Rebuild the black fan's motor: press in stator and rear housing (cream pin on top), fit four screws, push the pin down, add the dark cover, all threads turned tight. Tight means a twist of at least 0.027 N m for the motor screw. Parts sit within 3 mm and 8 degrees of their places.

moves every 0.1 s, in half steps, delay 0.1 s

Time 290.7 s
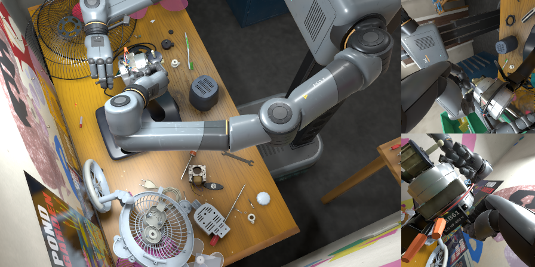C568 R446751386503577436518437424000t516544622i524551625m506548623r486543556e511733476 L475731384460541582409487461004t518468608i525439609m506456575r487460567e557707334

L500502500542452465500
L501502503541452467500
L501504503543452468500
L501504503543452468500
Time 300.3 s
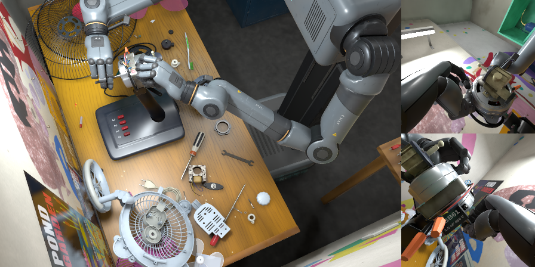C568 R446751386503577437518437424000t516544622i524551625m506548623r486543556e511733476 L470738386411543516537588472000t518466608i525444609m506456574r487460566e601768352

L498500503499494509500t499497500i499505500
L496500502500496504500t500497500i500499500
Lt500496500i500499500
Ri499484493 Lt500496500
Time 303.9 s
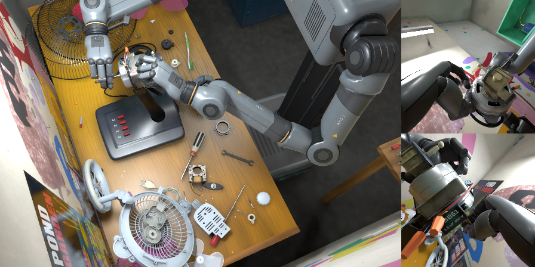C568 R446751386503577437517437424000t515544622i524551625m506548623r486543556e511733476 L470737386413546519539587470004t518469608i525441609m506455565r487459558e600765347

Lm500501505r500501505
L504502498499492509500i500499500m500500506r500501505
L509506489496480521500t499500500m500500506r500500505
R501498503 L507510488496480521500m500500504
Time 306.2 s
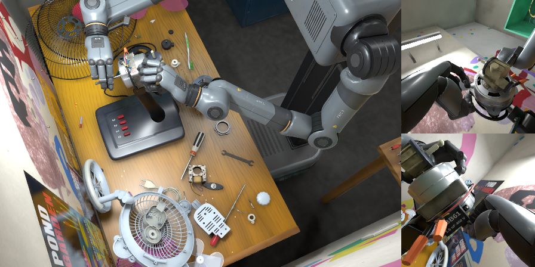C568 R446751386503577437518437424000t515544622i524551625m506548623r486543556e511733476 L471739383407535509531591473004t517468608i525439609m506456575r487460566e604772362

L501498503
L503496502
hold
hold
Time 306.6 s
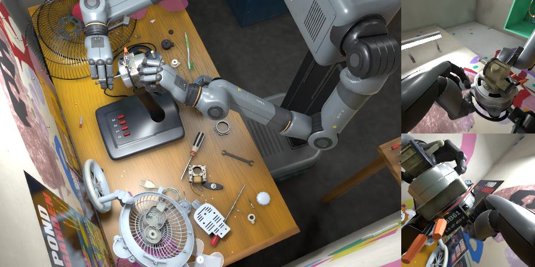C568 R446751386503577436518437424000t515544622i524551625m506548623r486543556e511733476 L471738383407535509532591472003t517468608i525442609m506456575r487460566e604772361

Li500500499
L502500501i500499500
Li500499500
L500496504501504494500i500498501
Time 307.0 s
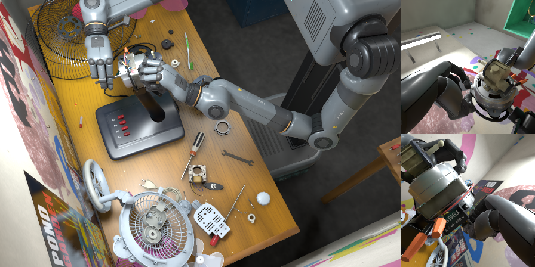C568 R446751386503577436518437424000t515544622i524551625m506548623r486543556e511733476 L471738383407535509532591472003t517468608i525441609m506456575r487460566e605772361

L498494508503510488500
L495494509502516485500i500499500
L495494509501516487500
L498496508501510491500
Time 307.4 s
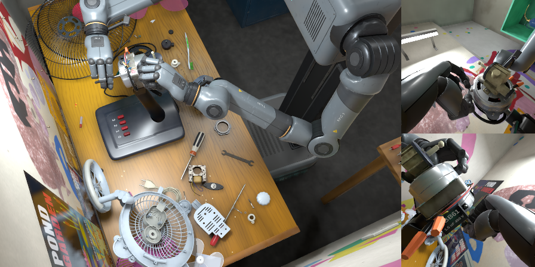C568 R446751386503577436518437424000t515544622i524551625m506548623r486543556e511733476 L470737385411543516537588470003t517468608i525440609m506456575r487460566e601766348

hold
hold
Rt503529485
L500500500502498501500t500497500i500503500
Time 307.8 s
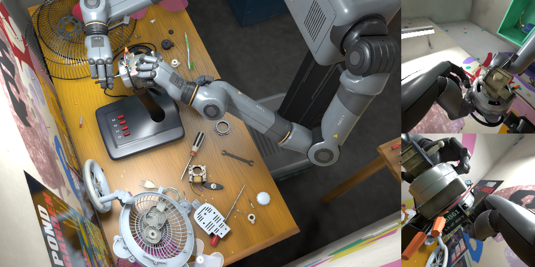C568 R446751386503577436518437424000t515544622i524551625m506548623r486543556e511733476 L470737386413545519539587470003t517468608i525440609m506456575r487460566e601765346

L499502502517496506500t500495500i499505500
L498504503532494513500t500495500
L495504504524494510500t500496500i499505500
Li499505500
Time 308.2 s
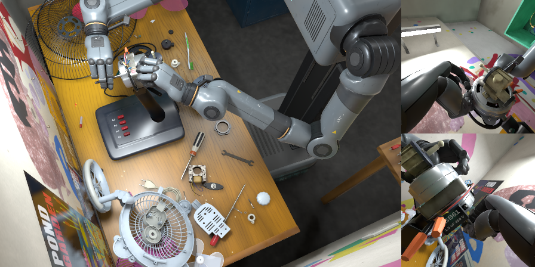C568 R446751386503577436518437424000t515544622i524551625m506548623r486543556e511733476 L470738386410538522535592484000t517464607i525444609m506456575r487460566e603771359

Lt501497500i500502500
R500498500t504529484 L495502501i500500499
Lt501498498i500504497
Lt502492496i499511494m500500497r500500498
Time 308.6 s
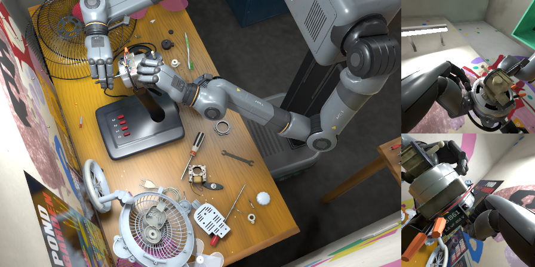C568 R446751386503577436518437424000t515544622i524551625m506548623r486543556e511733476 L470738386410537522534593486000t517463607i525445609m506456575r487460566e603771360

Lt503486493i499516490r500500497
Lt503484492i499516489m500500497r500500497
Lm500500497r500500497
Lm500500497r500500497
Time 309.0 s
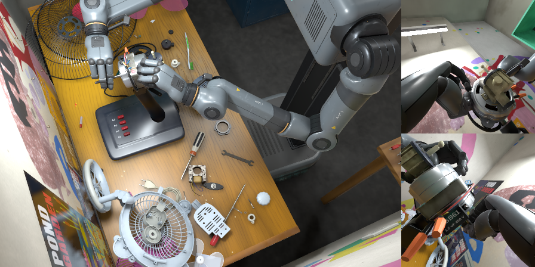C568 R446751386503577436518437424000t515544622i524551625m506548623r486543556e511733476 L470737386410537522534593486000t517464607i525447609m506456571r487460563e603771360

L495502504497500501500m500500497r500500497
L495500504486502496500
L494500506473504491500m500500497r500499497
L494500506465506488500
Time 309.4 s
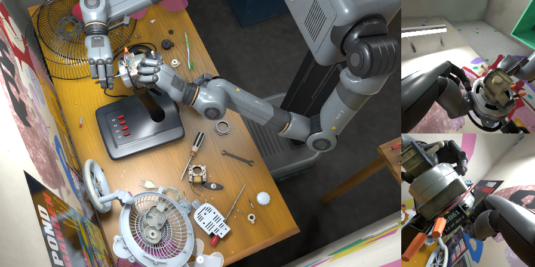C568 R446751386503577436518437424000t515544622i524551625m506548623r486543556e511733476 L470737386410539520536591480000t517464607i525447609m506456568r487460560e602768354

L494500506465506488500m500500497r500499498
L494500506465506488500
L493502508465506488500m500499498r500499499
L493502508465506488500
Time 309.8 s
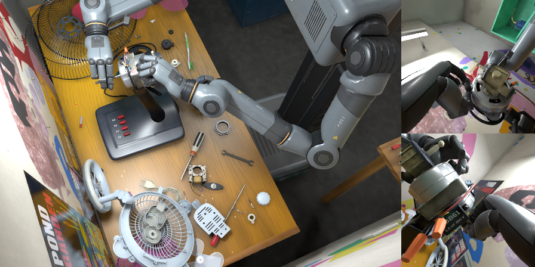C568 R446751386503577436518437424000t515544622i524551625m506548623r486543556e511733476 L470737386415550512541580457000t517464607i525447609m506456565r487458557e597758338

L494502506465506488500
L494504506465506488500
L494504506467506489500
L495506504479504492500
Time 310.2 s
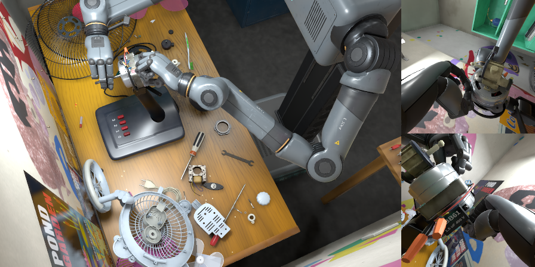C568 R446751386503577436518437424000t515544622i524551625m506548623r486543556e511733476 L470737386419558502544564437000t517464608i524447609m506455564r487458557e592743326

hold
hold
L496506502497500498500t501487493i499511493
Lt501496498i500504498
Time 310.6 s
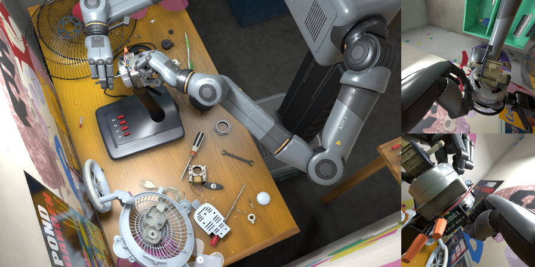C568 R446751386503577436518437424000t515544622i524551625m506548623r486543556e511733476 L470737386420560500545559433000t518464608i524447609m506455564r487458557e591740324

Lt500501500i500499500
L498506503502500501500t500502500
L499506502525498506500t500502500i500497500
L500504500550494514500t500503501i500496501
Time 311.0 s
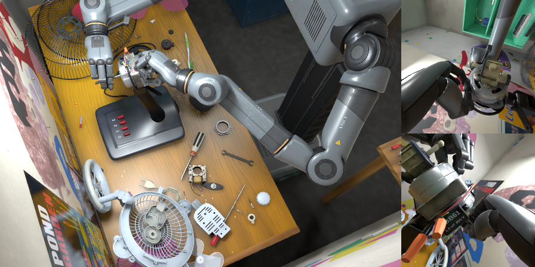C568 R446751386503577436518437424000t515544622i524551625m506548623r486543556e511733476 L469737387420560501545561434000t518465607i524447608m506455564r487458557e592744326

L500504496561492519500t500505501i500494501
L501504494558490516500t500505501
L501504494536492510500t500505501i500498500
L499502497513496506500
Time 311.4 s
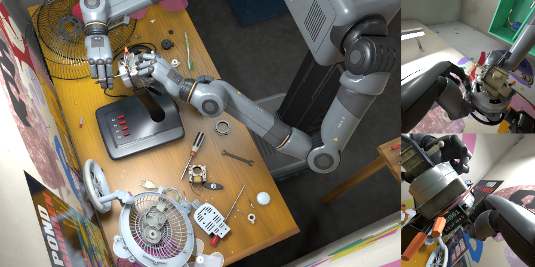C568 R446751386503577436518437424000t515544622i524551625m506548623r486543556e511733476 L470737386414547518540586467005t517469608i525441609m506455564r487458557e600764346

L501500498t500501500m500500501
hold
L502498501502498504500t500497499i500502500m500501511r500502510
L502500501511490513500t500494500i500505500
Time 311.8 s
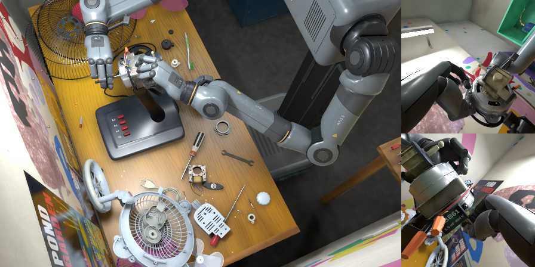C568 R446751386503577436518437424000t515544622i524551625m506548623r486543556e511733476 L470737386413545519539587470006t517471608i525441609m506455565r487458557e600765348

L501504498517480522500
L501504498512480519500t500496500i500505500
L499504502503486511500t500497500i500505500
Lt500496500i500499500
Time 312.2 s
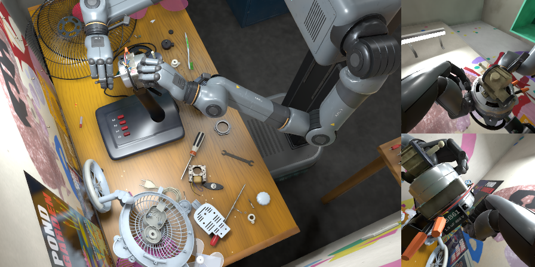C568 R446751386503577436518437424000t515544622i524551625m506548623r486543556e511733476 L470737385406533511530593482000t517465608i524447609m506456575r487460567e604773369

Lt500499500i500499500
L498502499t501495497i500508496m500500499r500500499
Lt502489494i499515491m500500497r500500497
Lt503483490i499519486
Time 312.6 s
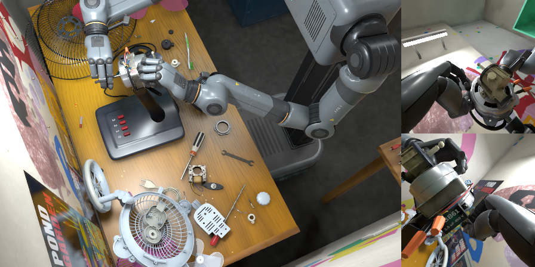C568 R446751386503577436518437424000t515544622i524551625m506548623r486543556e511733476 L470737385406532510530594482000t517464607i524447609m506456574r487460566e604774370

Lm500500497r500500497
Lt503483490i498519486m500500497r500500497
Lt504486492m500500497r500500497
L501508498497500498500i499517488m500500497r500500497
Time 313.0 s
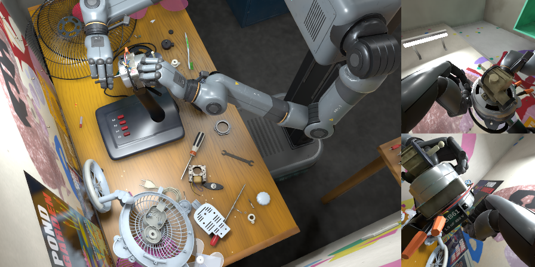C568 R446751386503577436518437424000t515544622i524551625m506548623r486543556e511733476 L469736386406531510529594482000t516457605i524451608m506456570r487460562e603773370

L501508498486502496500t505486492i499517487m500500497r500500497
L500508500475504492500i499518487m500500497
L500508500473504491500t506488492i499518486m500500497r500499498
L500510500484502492500m500500497
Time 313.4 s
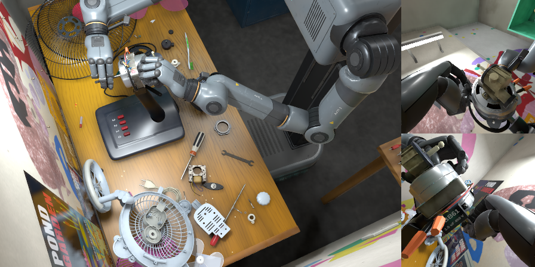C568 R446751386503577436518437424000t515544622i524551625m506548623r486543556e511733476 L469736386407535508531590470000t514454604i524452608m506456566r487460559e602771360

Ri499485494 Lt506488492m500499498r500499499
Rt503529484 Lr500499499
R500500500500500500500 L500500500500500500500t506491495i499515489m500499498r500499498
Lt504497498i499510493m500499497r500499498
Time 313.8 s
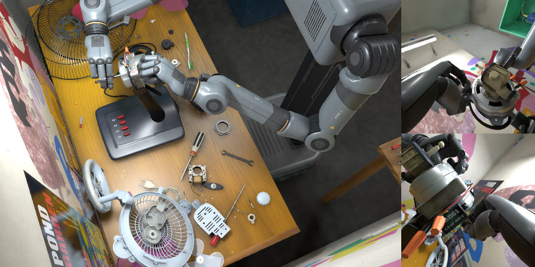C568 R446751386503577436518437424000t515545622i524551625m506548623r486543556e511733476 L469736386407537506533588466000t514453604i524452608m506455564r487458557e601770359

Lt503501500i499505496r500499498
Lt503504502i500501499m500499498r500499498
Li500500499m500501502r500500501
Lt502502501m500502505r500501503
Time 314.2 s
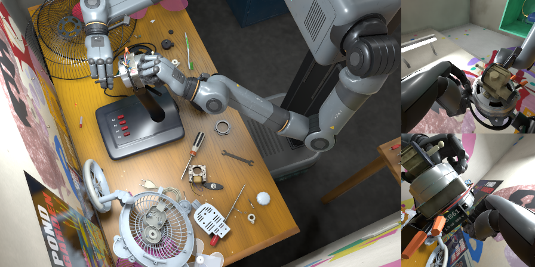C568 R446751386503577436517437424000t515545622i524551625m506549623r486543556e511733476 L469736386407537506533588467000t514458606i524452608m506454561r486457554e601770359

L499502502484504495500m500502506r500501505
L499506502463506487500r500501504
L500506500458506484500m500500503
L500506500462506486500r500501502
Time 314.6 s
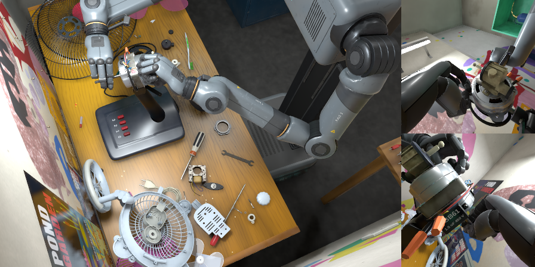C568 R446751386503577436517437424000t515545622i524551625m506549623r486543556e511733476 L469736386409542502536580451000t515459606i524450609m506456567r487458560e599763344

L497506501466506486500
L497506501470506489500t501499499i500505497m500500501
L498506499479504492500t502491495i499511492
Lt504485491i499517487m500500499r500499499
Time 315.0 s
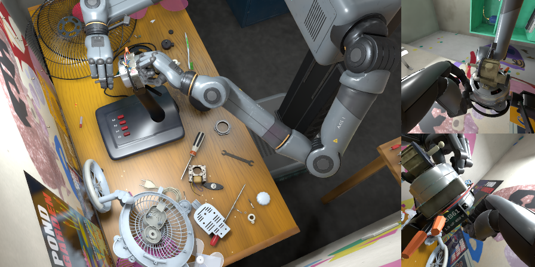C568 R446751386503577436517437424000t515545622i524551625m506549623r486543556e511733476 L469736386413549495539563433000t515459606i524449609m506456568r487459561e594750331

L499506497497500498500t505483490i499519485m500500497r500499498
Lt505485491r500499497
Li499518486m500500497
Lt506488493m500499498r500499498
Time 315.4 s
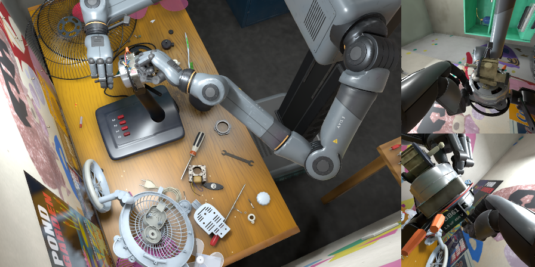C568 R446751387503577436517437424000t515545622i524551625m506549623r486543556e511733476 L469736387413549494539561431000t514453604i524451608m506456566r487458559e593749330

Li499518486m500499498
Lt506493495i499514488m500499500
Lt504503500i500503495m500501504r500502504
Lt501514503i501490500m500501508r500503507
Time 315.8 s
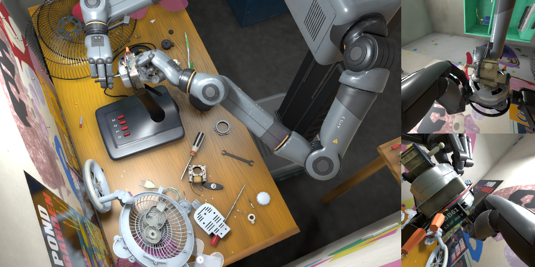C568 R446751387503577436517437424000t515545622i524551625m506549623r486543556e511733476 L469736387413549494539561431000t514451603i524452608m506455564r486457557e593749330

L505508496t500517504i501486502m500499507r500500507
L504506498514500499500t501514503m500500506r500500506
Rm500489493 L503502499544500501500t502507501i501492502m500500504
L501500498563500503500t502502501
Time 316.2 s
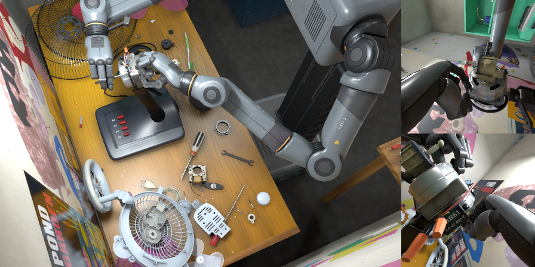C568 R446751386503577437517437424000t515545622i524551625m506549623r486543556e511733476 L470737385414550498540566436004t515468607i525440609m506456573r487459566e596754334

R500498504 L500500496570500505500
L500502496553500504500i500500501
L501502498527500502500i500502500
L500500500t501499500
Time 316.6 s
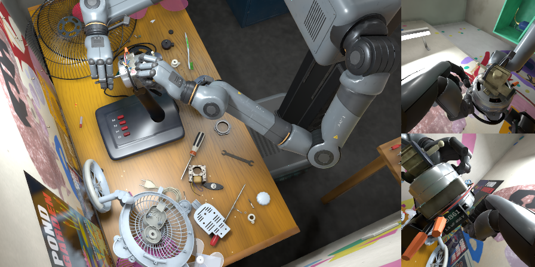C568 R446751386503577437517437424000t515545622i524551625m506549623r486543556e511733476 L470738385413545519539587469006t516469607i525437610m506456575r487459567e601765346

Li500502499
Li500502499
L507498500502500501500i500502499
R500498500 L517494499506500501500i500502499
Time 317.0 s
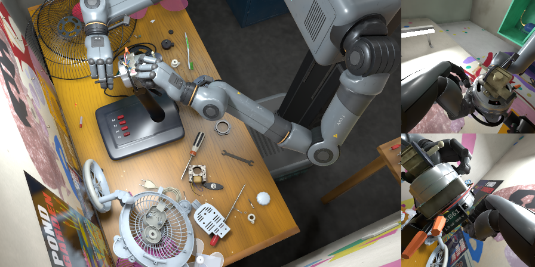C568 R446751386503577437517437424000t515545622i524551625m506549623r486543556e511733476 L470737385413545519539587470004t517468607i525439609m506456575r487459567e601765347

L521492496515502502500i500501500
L520494494524504503500
L520496491530504504500
L518498490535504505500
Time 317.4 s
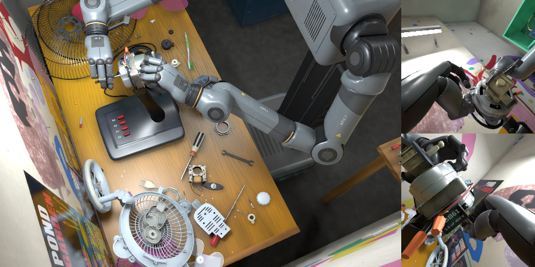C568 R446751386503577436517437424000t515545622i524551625m506549623r486543556e511733476 L474736384413541527537591482003t517468607i525440609m506456575r487459567e606767350

L518498490535504505500
L518498490535504505500
L517498492530504504500
L513498494523504505500
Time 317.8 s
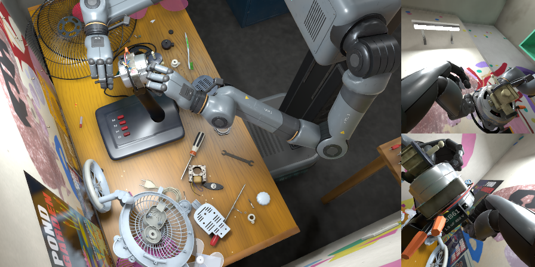C568 R446751386503577436517437424000t515545622i524551625m506549623r486543556e511733476 L478735383413530538534594505003t517468607i525440609m506456575r487459567e611770355

L508498495515502502500
hold
hold
hold
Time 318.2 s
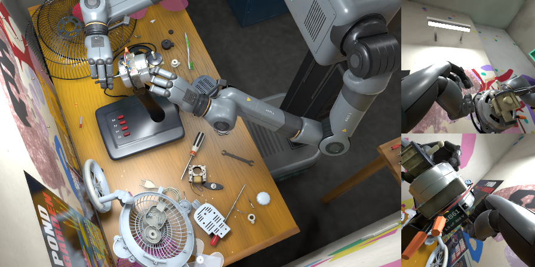C568 R446751386503577436517437424000t515545622i524551625m506549623r486543556e511733476 L479735382413525542533593513003t517468607i525440609m506456575r487459567e612771357

Lt504498501i500496502m500500501
Lt524487502i502478509m500501515r500501506
Lt541471496i505445506m500471545r500493531
Lt542455482i507430489m500419542r497453551
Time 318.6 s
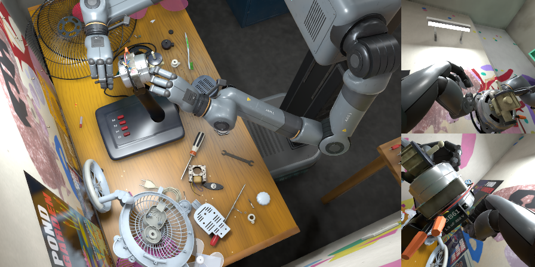C568 R446751386503577436517437424000t515545622i524551625m506549623r486543556e511733476 L479735382413525542533593513004t533461610i526425617m506457586r487460572e612771357

Lt522448470m500400511r492409530
Lt497456470m500428484r492412499
Li501491492m500471483
Rt504528484i499486494m500490494 Lt489490494i500499499m500494495
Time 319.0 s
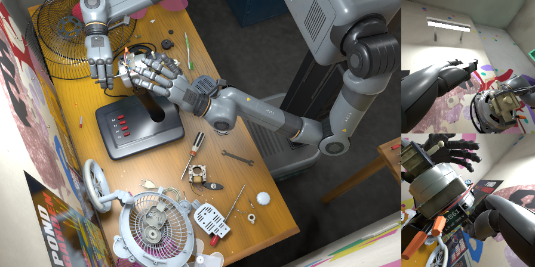C568 R446751386503577436517437424000t515545622i524551625m506549623r486543556e511733476 L479735382413525542533593513027t565403578i533363603m506356610r480369609e612771356

Rt504527484m500491494 Lt498506505i498521516m500521513r501505504
Lt496521511i494554528m500569514r504543517
Rt505526483i499487494 Lt487534512i492576520m500594480r508585498
Rt505524484m500492495 Lt473543504i494564506m500572454r507582461
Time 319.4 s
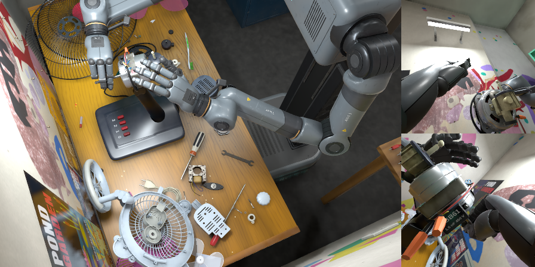C568 R446751386503577436517437424000t516546621i524552625m506549623r486543556e511733476 L479735382413525542533593513000t556411583i529397625m506405625r482393618e612771356

Ri499487495 Lt471538495i497535497m500531457r503548452
Rt507521487i499486494 Lt482522495m500506481
Rt507520487m500493496 L502500501t489511495i500500499m500501494
Lt492506497i500495502r500500494
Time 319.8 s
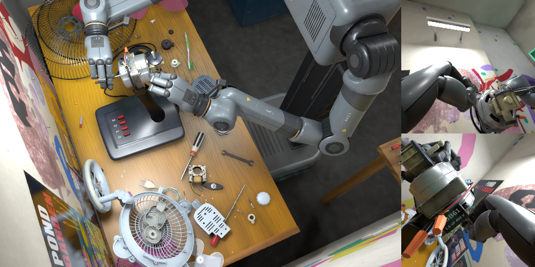C568 R446751386503577436517437424000t516545620i524551625m506549622r486543556e511733476 L479735382413525542533593513000t535450586i523461620m506456577r487460572e612771357

Rt506522488m500493496 Lt495492505m500502493r500501493
Ri499486494 Lt496490507i501493503m500501493r500501493
Rt505523489m500492496 Lt495493509i500494503m500501493r500501494
R502498501t505524489i499485494 Lt493515517i501494502m500502494r500502495
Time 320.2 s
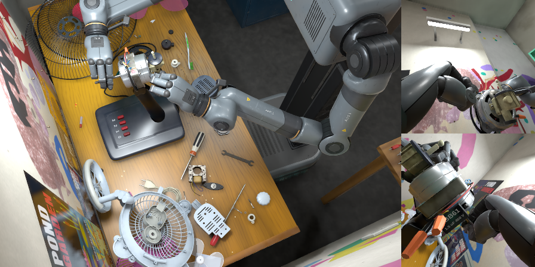C568 R446751386503577436518437424000t517545619i524551625m506548622r486543556e511733476 L479735382413525542533593513000t536445590i523456623m506457570r487461564e612771357

Rm500491495 Lt492521518i501494502
Rt505524488i499484493 Lt492521518i501494502r500501498
Rt503526487 Lt491520517
Ri499485494 Lt490517514i501494502
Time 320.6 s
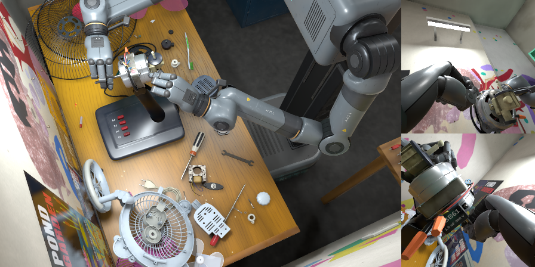C568 R446751386503577436517437424000t516545621i524551625m506548622r486543556e511733476 L479735382413525542533593513000t534455602i523453624m506459565r487463560e612771357

Lt489516512
Rt503526487i499483493m500490494 Lt492514509i501494502
Lt495514507i501494502
Lt497513506i501494501
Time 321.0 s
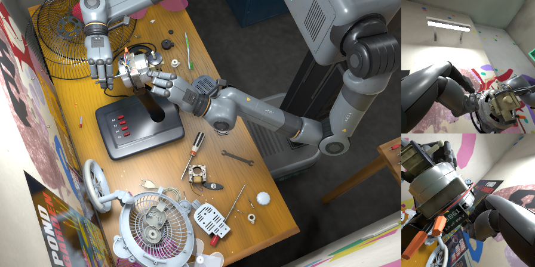C568 R446751386503577436517437424000t516545621i524552625m506548622r486543556e511733476 L479735382413525542533593513005t523474617i524446626m506459565r487463559e612771357

Lt498510505i501494501
L500500500496500500500t499509504i501494501
L499502502488500497500t499510503
L499504502482500496500t499511502i501493501
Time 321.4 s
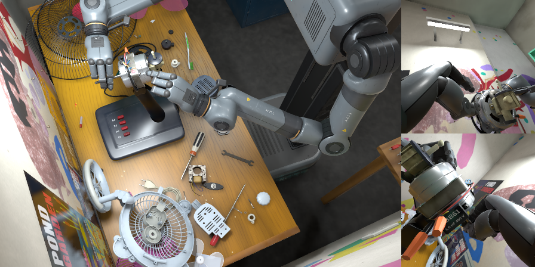C568 R446751386503577436517437424000t516545621i524552625m506548622r486543556e511733476 L479735382413526541533594511021t520489623i524444627m506459565r487463559e611770355

L499504502477498495500t498512501
L497504501476498497500t498512499
L497506501476500497500t498514497i501493501
L497506501477500495500t499511497
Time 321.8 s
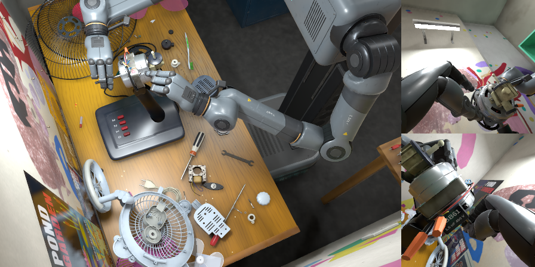C568 R446751386503577436517437424000t516546621i524552625m506548622r486543556e511733476 L478736382413535535536593495037t518504624i524442627m506459565r487463559e611767349

L498506503475498494500
L498506503475498494500i501493501
Rt504527486 L497506501477500495500
L497504501480500497500i501493501
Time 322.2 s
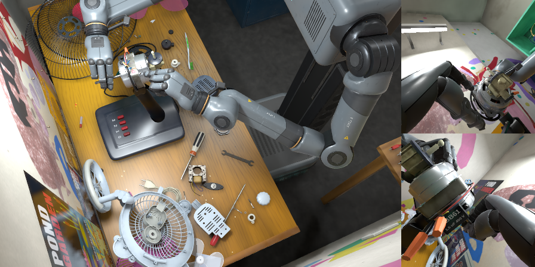C568 R446751386503577436517437424000t516546621i524552625m506548622r486543556e511733476 L478738382414544527539590479048t517513622i525438628m506459565r487463559e609763342

L499502502489500498500i501493501
L501500503496500500500i501493501
Li501494500
Ri499484493 L502498501500500500500i501494500
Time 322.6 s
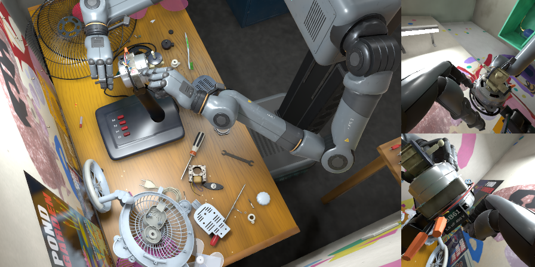C568 R446751386503577436517437424000t516546621i524552625m506548622r486543556e511733476 L477739382415546524540587472052t517513622i525431629m506459565r487463559e609762340

L501500498i501493500
L502504497i501493500
L504508498501500498500i501493500
L502510501i501493500
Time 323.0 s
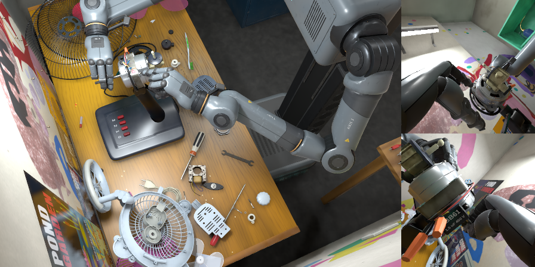C568 R446751386503577436517437424000t516546621i524553625m506548622r486543556e511733476 L478740381415547524540587473053t517513622i526428629m506459565r487463559e609762340

L499510502
Rt504527485 L495506504i501493500
L492502505i501493500
L493500503i501493500
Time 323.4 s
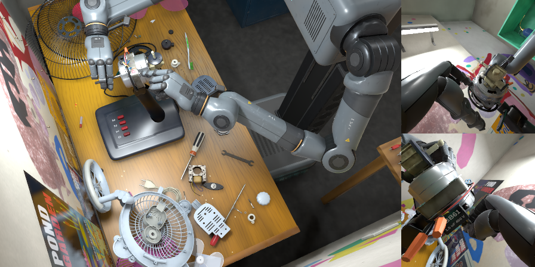C568 R446751386503577437517437424000t516546621i524553625m506548622r486543556e511733476 L477741381415547524541587473055t517513622i526424629m506459565r487463559e609763341

L495502501i501494500
L496500502i501494499
Li501494499
Li501494499
